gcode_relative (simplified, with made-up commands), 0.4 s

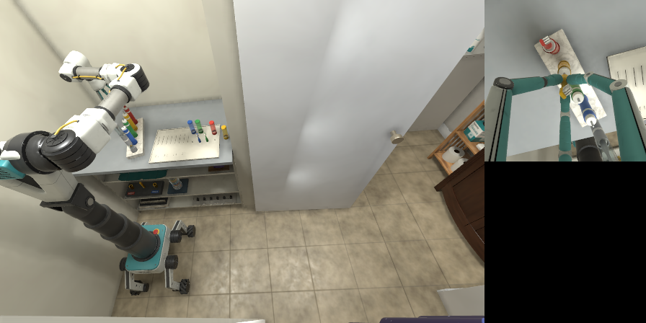R 625 11 238, 16 -6 -99, -69 -72 -7, 8, tips 0 -11 198, 7 4 199, -10 5 199. Base. Camera -407 -776 998, 59 7 -81, -2 -100 -9

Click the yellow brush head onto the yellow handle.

G91 G1 X-0.6 Y-0.7 Z-0.1
